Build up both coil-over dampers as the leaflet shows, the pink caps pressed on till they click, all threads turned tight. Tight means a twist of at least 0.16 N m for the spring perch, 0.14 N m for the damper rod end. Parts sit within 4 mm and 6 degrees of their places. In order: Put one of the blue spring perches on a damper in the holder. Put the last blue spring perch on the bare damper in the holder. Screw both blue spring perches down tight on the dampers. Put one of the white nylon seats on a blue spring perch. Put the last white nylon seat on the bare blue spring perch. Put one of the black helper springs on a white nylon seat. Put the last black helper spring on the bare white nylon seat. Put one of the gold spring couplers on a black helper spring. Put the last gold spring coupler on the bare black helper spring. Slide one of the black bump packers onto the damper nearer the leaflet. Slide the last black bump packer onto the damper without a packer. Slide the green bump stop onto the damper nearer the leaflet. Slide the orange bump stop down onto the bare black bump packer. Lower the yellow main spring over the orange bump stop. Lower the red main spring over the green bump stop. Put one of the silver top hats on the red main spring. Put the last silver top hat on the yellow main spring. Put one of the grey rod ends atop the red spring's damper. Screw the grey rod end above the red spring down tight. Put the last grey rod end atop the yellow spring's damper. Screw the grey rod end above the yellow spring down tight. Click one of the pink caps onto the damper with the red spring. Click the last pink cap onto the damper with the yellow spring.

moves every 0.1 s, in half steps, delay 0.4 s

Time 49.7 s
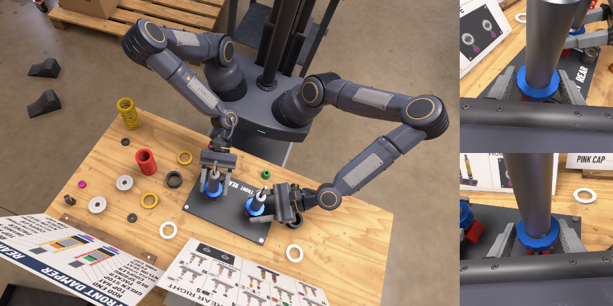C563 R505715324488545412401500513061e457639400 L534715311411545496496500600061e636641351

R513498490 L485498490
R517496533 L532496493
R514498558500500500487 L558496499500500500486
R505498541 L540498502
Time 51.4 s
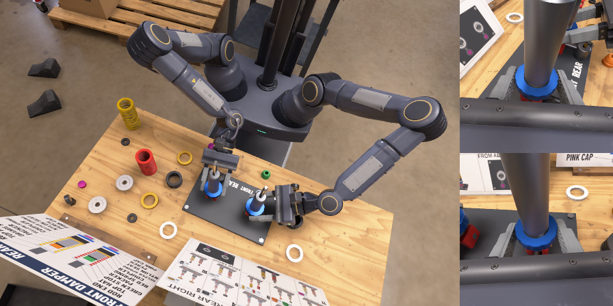C563 R504715322475546415404500528057e463639394 L533714312411545510511500599058e633643348

hold
R499498502500518500500 L502498501500514500500
R499498502500534500500 L503500503500526500500
R497498503500540500500 L503500503500530500500
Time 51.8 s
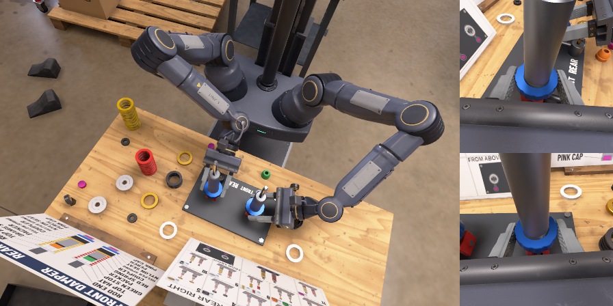C563 R504715322471546416405500533057e464640394 L533714312412545514516499599057e633643347

R499498504500540500500 L503500503498530499500
R501498506500538500500 L500498503498530499500e469518474
R501498506499536502500 L500498503500530500500
R502498504499522502500 L502498501500520500500
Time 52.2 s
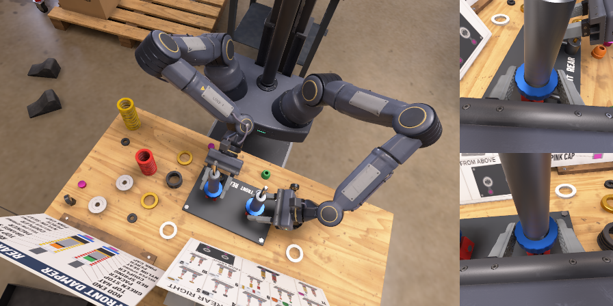C563 R503715322459546421411500546058e470641388 L534715312414545525527499596057e630645344

hold
R503498503
hold
R503498503498504499519 L502498501499504502519
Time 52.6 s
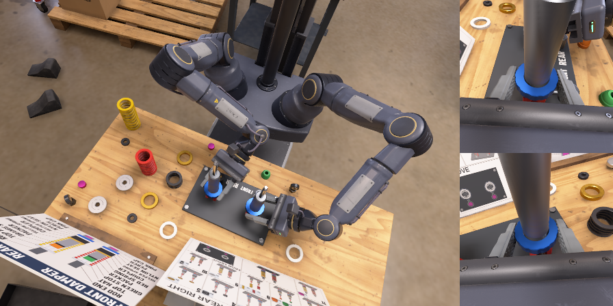C563 R503715323441546433425499566057e476644383 L534715313420545540544499590057e626648341

hold
hold
hold
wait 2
R497498503500502500500 L499498502
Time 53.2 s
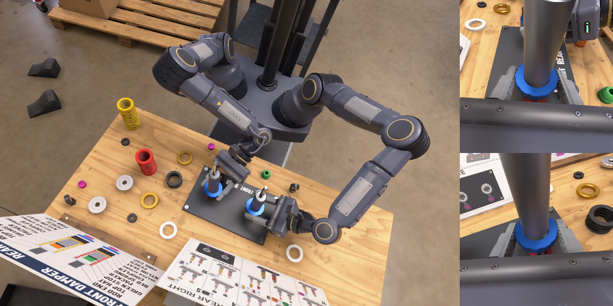C563 R503715323439545435427499568056e477644382 L534714313421545542547500588066e625649340

hold
R500498503 L502498501
R503496505 L515494494
R508494512 L533490483498498499500
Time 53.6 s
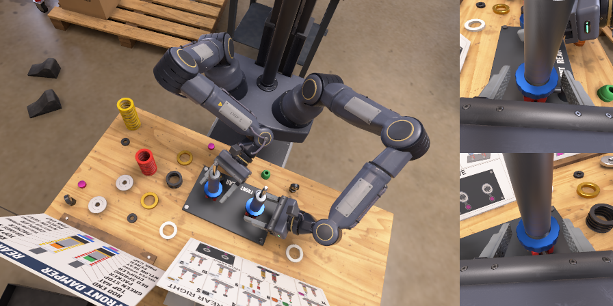C563 R503715323439545435427500569075e478644382 L534714313422545543548500588075e625649339

R520486529 L550488468498492496500
R528476547501498498500 L560488456496484492500
R510460563503496497500 L557494454496476489500
R481446573504494495500e457450558 L548502454495470488497
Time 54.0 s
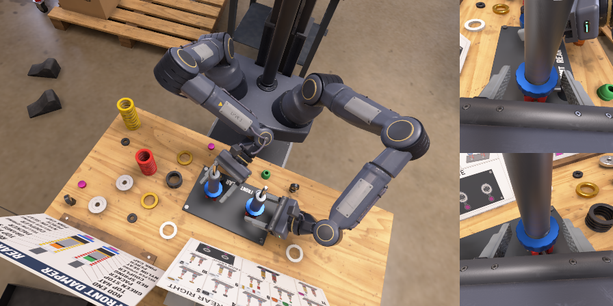C563 R503715323438545436428500569075e478644382 L535714312422545543548500588075e625649340

R451440566507492495500e431442586 L540506455496470486500
R430440556507490495500e421438614 L540510452496470483500
R419442547507490495500e423438639 L540512452496468483500
R416446539508490494497e438444656 L540512452497468485500
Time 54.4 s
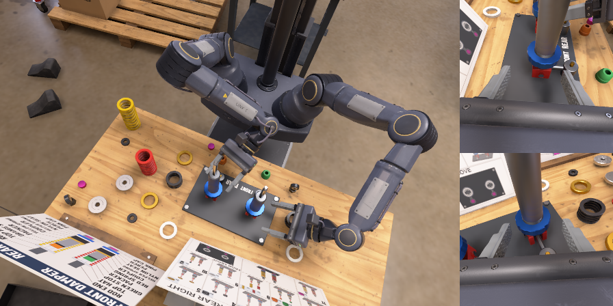C563 R507709332440546435426500568075e479639386 L547712303420550533538500593075e629646344

R415464505508488494500 L540512452499470486500
R419488469508488494500 L541514451499470486500
R436514436509488495500 L538514454499474486500
R458534416508488496500 L532512464499480489500
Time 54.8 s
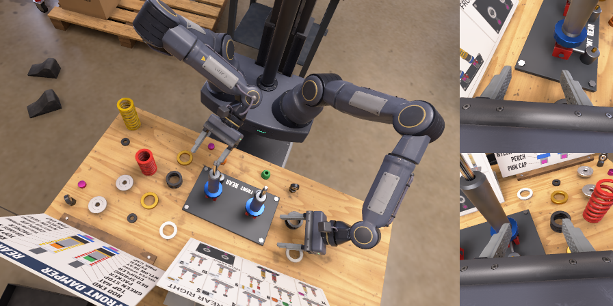C563 R492695345448552433421500561075e461623418 L557715291421561510513499599072e631641348

R474550406507488495500 L518508478499488494500
R486554405508488494500e469564425
R490552409508488494500e478566427
R490554409507490495500e486564429
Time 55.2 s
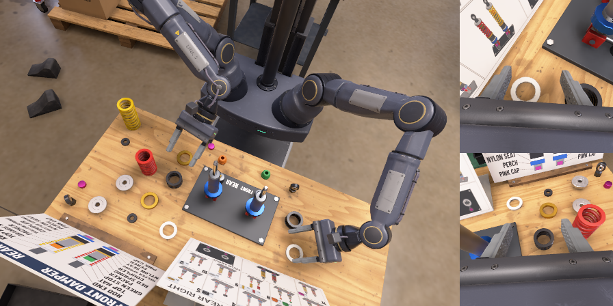C563 R477695337456559432416499554072e454626425 L566718281427568495493500600072e631639349

R491556404507490498500e495566428
R490554406507490498500e501566430
R493548421505490497500 L500498503
R495538441503494497500
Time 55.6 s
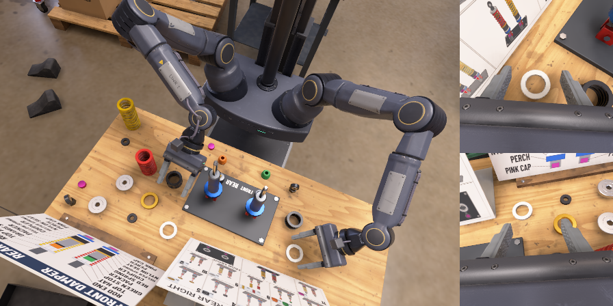C563 R473705319463565433412500548072e449635413 L567719279428569492489500599072e630639349

R498522467501496498500
hold
R503500503500500500500
hold
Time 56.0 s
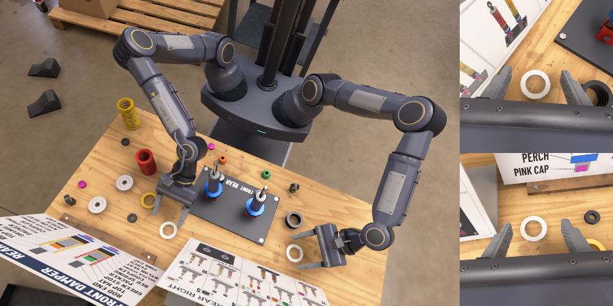C563 R471717298470569434409500541072e449650398 L567719279428569492489500599072e631639349

hold
hold
L499498502
hold
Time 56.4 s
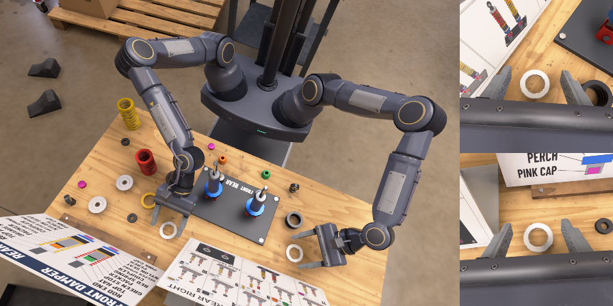C563 R471719295471570434408500540072e449651397 L567719280428569492489500599072e631639349

hold
R499514502 L499514502
R497530503 L500528503
R497538503 L500536503
R500534503500500500470 L499532504500500500470
R500522503 L500522503
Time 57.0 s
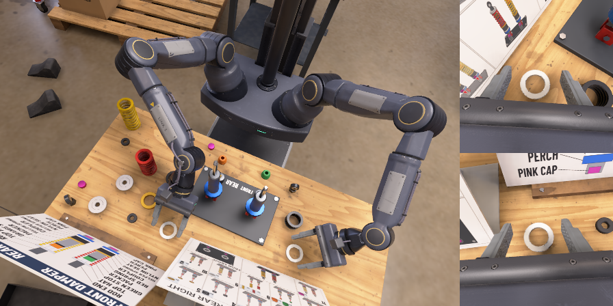C563 R471720295471570434408500540072e449652396 L567720279428569492489500599072e631640348

R500508503 L500510503
hold
hold
hold
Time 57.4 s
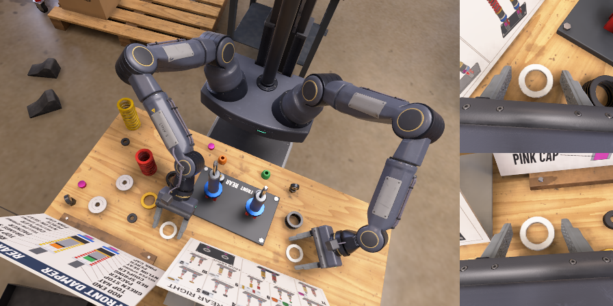C563 R471727295471570434408500540072e449655395 L567727280428569492489500599072e631643347

L500496503
R499492502 L500490503
R499478502 L500482503
R500450503 L495460506
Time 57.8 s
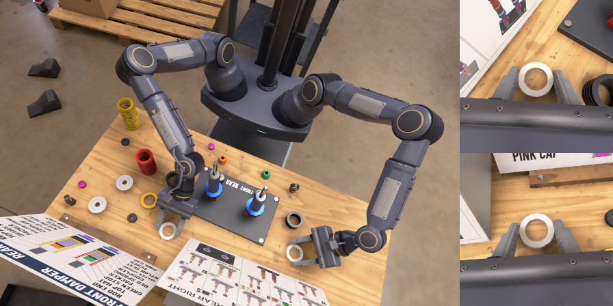C563 R471727295471570434408500540052e449655394 L567728280428569492489500599051e631644346

R500422503e503468518 L490438509
R502400504e504462524 L482418519500498500500
R503390505500498500500e508456528 L471408528
R512388510500496500500e511454530 L466408534500498500500
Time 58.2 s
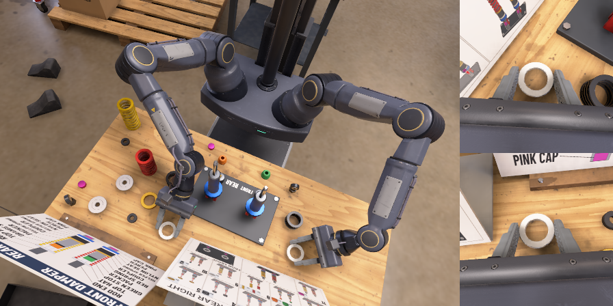C563 R471723295471570434408500540051e449653396 L567723280428569492489500599051e631641348

R520388517500496500500e511456530 L465408536
R528392523500494500500 L464408537500498500500
R531394528500494500500 L462410536500498500500
R534396531500494500500 L464410537500498500500
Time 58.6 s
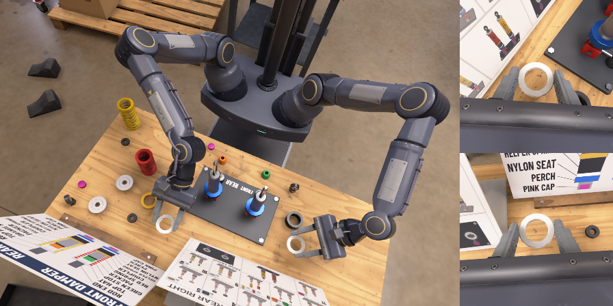C563 R471703296472570434408500539051e450646400 L562708284428569491488500599051e629633354

R537398531500494500500e516468524 L464412537500498500500
R540396533500494500500e518470523 L461410538500498500500
R542402537500496500500e520470522 L461410538500498500500
R549412544500496500500e523468522 L461412540500498500500
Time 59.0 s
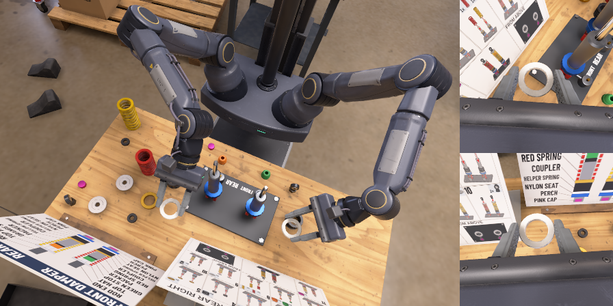C563 R477680301475570433406500535051e453635407 L555688292429569490486500599051e626622365

R560424553499494502500e522470524 L459416544500498500500
R573454563499494502500 L452434548
R577488567500496500500 L448460553500498500500
R559522551 L461502540
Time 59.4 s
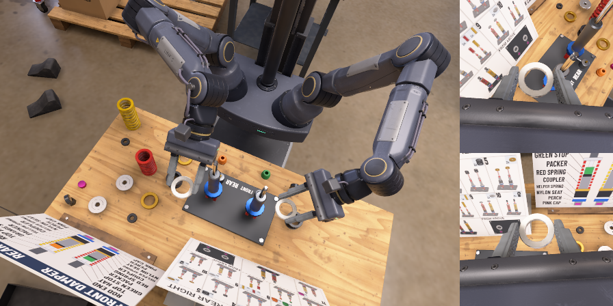C563 R488656309478570432405500531051e459626414 L545667301429570489484500599051e622615377

R536542532501498498500 L481534520
R517534514 L492534506
hold
R500500503
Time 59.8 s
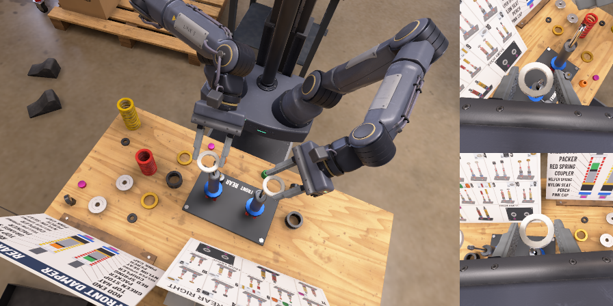C563 R502651321480569431404500528051e462621419 L536658310430570487482500598051e621612382

hold
L500498503
hold
R499514504 L500510503
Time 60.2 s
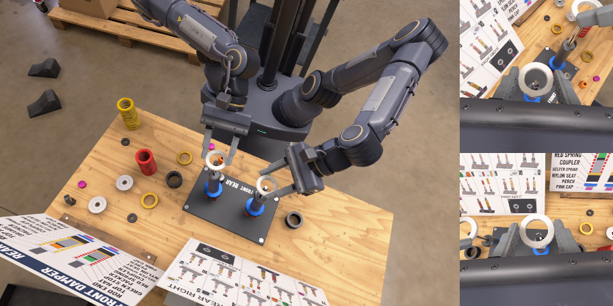C563 R505657323480570431404500527051e463621421 L535663311429570488482500598051e621612382

R501540506e490508497 L500534503
R501566506e486512491 L500558503
R499588504e486516486 L500578503
R500586503e488516483 L500578503
R500570503e491514482 L500564503
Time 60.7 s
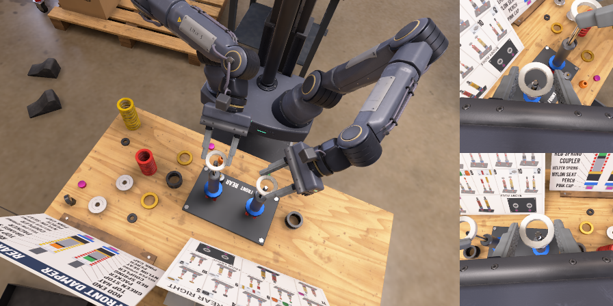C563 R505661324480570431404500527051e462621420 L535666311429570487483500598051e621612381

R500562503e493514481 L502556501500498500500
R500570503e494518476 L502558501
R502584501e493524468 L500570503
R500596500e491532458 L499584502
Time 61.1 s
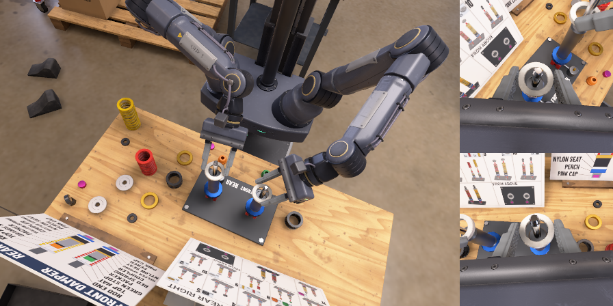C563 R505677324480570431404500527051e460624418 L535681311429570488483500598051e621614378

R499594502e490536455 L499584502
R499580502 L499572502
R502554501 L500548503
R502528501 L500522503
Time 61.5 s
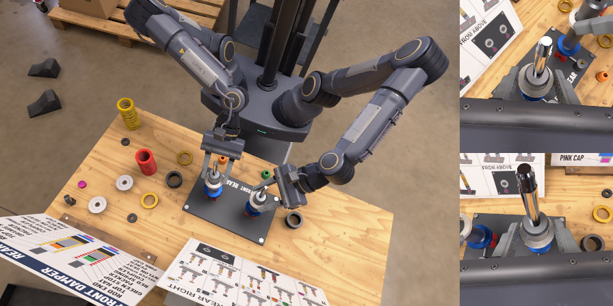C563 R505696324480570431404500527051e458629410 L535697311429570487482500598051e622618369

R499508502499500502521 L499506502500500500521
R499502502500500500500 L499500502
R499500502
hold
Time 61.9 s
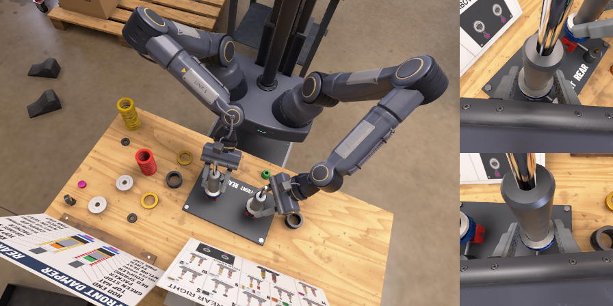C563 R505709324480570431404500527051e458634404 L535708311429569487482500598051e623622363

R503494513 L512496505
R507488535 L534488510
R495482553500498500500 L562488507
R465478564 L589496499500496500500
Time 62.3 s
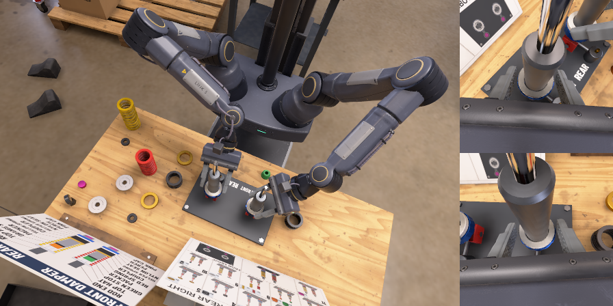C563 R505709324480569431404500527067e458635404 L535709311429569487482499598065e623623363

R432484550500498500500 L598512488500492500500
R407494524500498500500e465486588 L599528475500488500500
R394510503500498500500 L587540468500488500500
R394526495500496500500 L570540469500490500500
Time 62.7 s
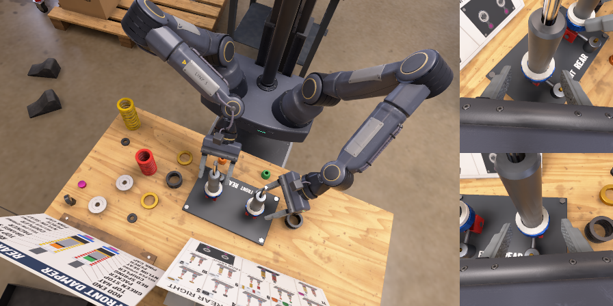C563 R504707332481569431404500526072e457631409 L544707312429570487481500598072e626621367

R416540498 L547526482
R440552500 L522512492
R467544502
R486520501500500500500
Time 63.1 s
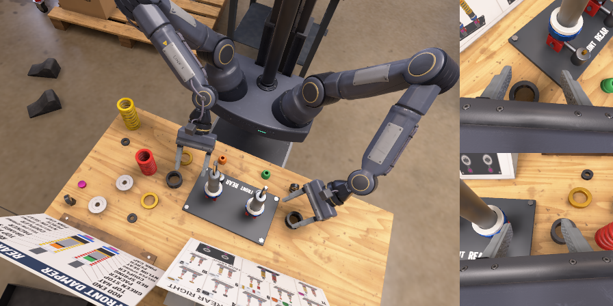C563 R481708336483570430403500524072e449628429 L566715305430569481473499596072e634624370

R499504502
hold
hold
R500516503 L500516503
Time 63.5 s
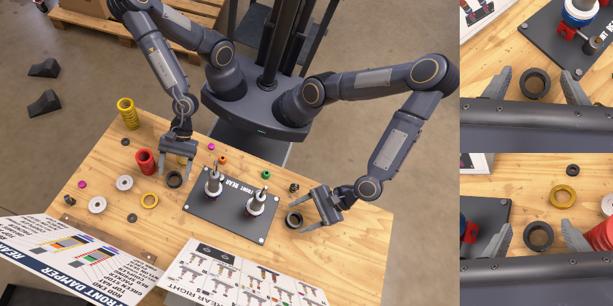C563 R473717336483570430403500524072e444632430 L568717304431569481472499596072e635625369

R500534503 L500534503
R499544502 L502542501
R499540502500500500469 L502540501498498499469
R500526503 L500526503
R500510503 L500510503500500500500
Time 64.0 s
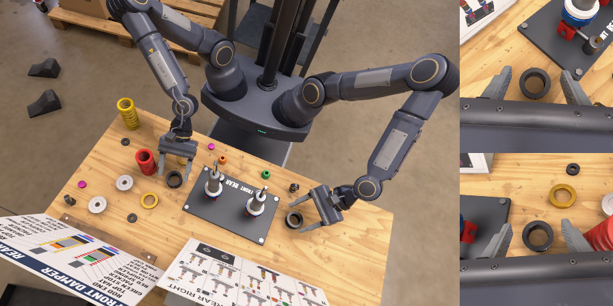C563 R473719336483570430403500524072e442636427 L569719304431569480472499596072e636627367

hold
hold
hold
hold
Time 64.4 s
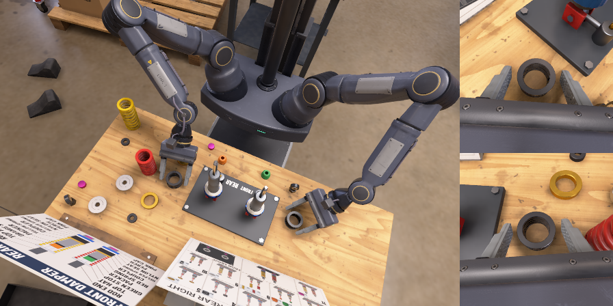C563 R472726336483570430403500524069e439641425 L569726304431570480472500596072e638630364

R500490500 L499490502
R502478501 L499480502
R504452501 L500456503
R508426499 L500432503
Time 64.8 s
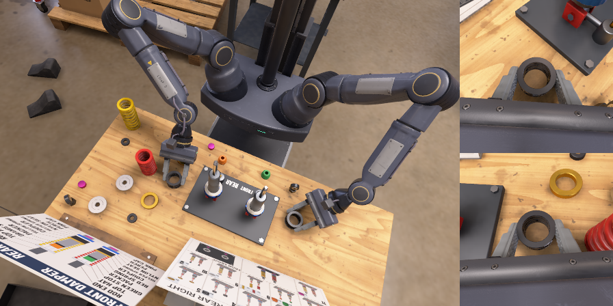C563 R472726336483570430403500524051e439641424 L569726304431570480472500596052e638630364

R517402496 L500410500500496500500
R522392492e550438539 L497398500500490500500
R526390491500502500500e545450537 L489394501499480502500
R526390491e538462532 L477396502499470502500
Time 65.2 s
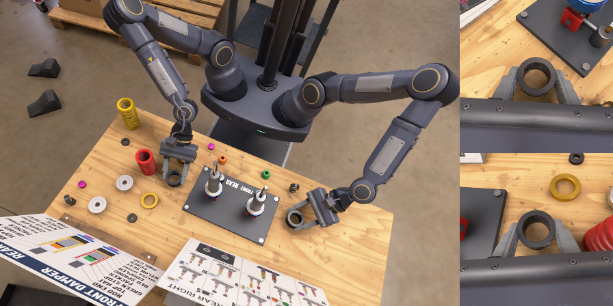C563 R473720335483570430403500524051e444633429 L569720304431570480472500596052e636625369

R528388492e534468528 L466402503500464500500
R528392492500502500500e527476520 L459410505500464500500
R529390490e524484512 L455412507499464502500
R529390490e517490504 L455414510499464502500
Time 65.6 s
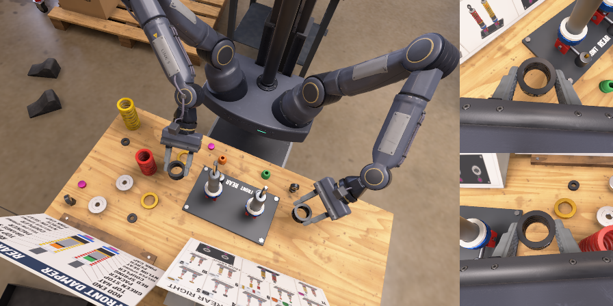C563 R478697334482570431403500524051e454622437 L567699304434570472461500592052e628614384

R529394490497502500500e512492495 L457416508500464500500
R533400488 L454418508502466501500
R547428484500502500500 L446432512502468501500
R560460477 L439450514502470501500
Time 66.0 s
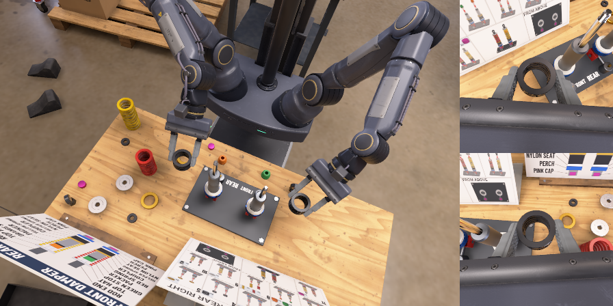C563 R484674331482570431403500525051e459618440 L558680305444570455438500579052e623609398

R567484475 L434468513499474502500
R567502475 L436488514499484502500
R550508484 L453500513499492502500
R526504493 L478500508
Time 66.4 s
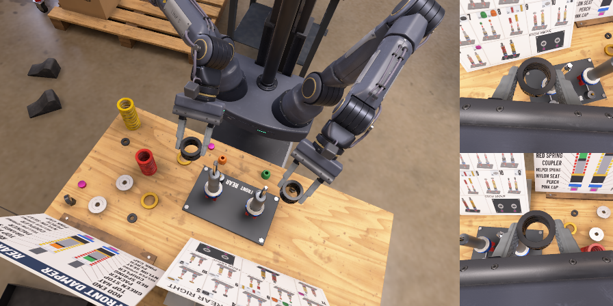C563 R491656329481570431404500526051e461617436 L549665307454570445423500564052e623608400

hold
hold
R500500503
hold
